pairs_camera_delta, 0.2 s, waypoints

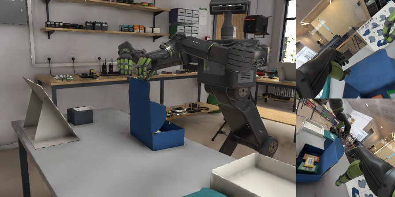R -100 -111 1246, 1 98 -22, 8 -22 -97, 96, tips 15 -10 124, 21 103 125, 4 103 126, -13 103 122, -27 99 105. L -20 -91 1052, -32 95 5, 84 26 48, 20, tips 14 -29 124, 22 -64 126, 3 -64 126, -13 -64 122, -28 -65 109. Base. Camera 1202, 1 -98 -20

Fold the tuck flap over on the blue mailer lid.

R: position x=+0 y=+0 z=+0 thumb thumb_x=+0 thumb_y=+0 thumb_z=+1 index index_x=+0 index_y=+0 index_z=+0 middle middle_x=+0 middle_y=+0 middle_z=+0 ring ring_x=+0 ring_y=+0 ring_z=+0 little little_x=-1 little_y=+3 little_z=-2 | L: position x=+0 y=-1 z=+0 rotation rx=+0.2 ry=+0.1 rz=-0.7 grip=-4 thumb thumb_x=+1 thumb_y=-4 thumb_z=-1 index index_x=-1 index_y=+3 index_z=+0 middle middle_x=+0 middle_y=+2 middle_z=-1 ring ring_x=+0 ring_y=+1 ring_z=+0 little little_x=+1 little_y=+1 little_z=+0
